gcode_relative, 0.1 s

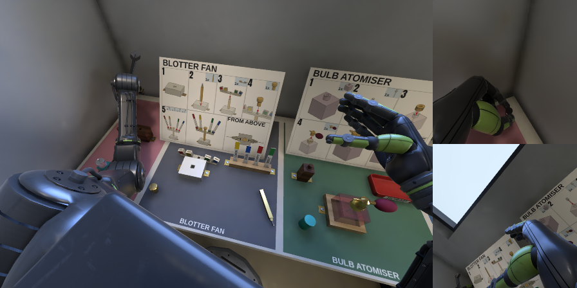R 410 -45 328, 9 100 -4, 99 -8 8, 96, tips 15 -12 123, 21 106 124, 4 106 125, -13 107 122, -28 104 102. L 501 659 86, 63 12 -77, 16 -99 -2, 3, tips 16 -34 124, 16 -59 126, 7 -44 68, -10 -41 61, -21 -40 55. Base. Camera 87 39 557, 54 30 -79, 49 -87 0

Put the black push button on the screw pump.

T2 G91 G1 X-2.5 Y-3.8 Z5.3 A-0.2 B-0.1 C-1.6 S0.0
T2 M100 (middle) 0.0 0.0 -1.1
T2 M100 (little) -0.3 -1.0 -1.8
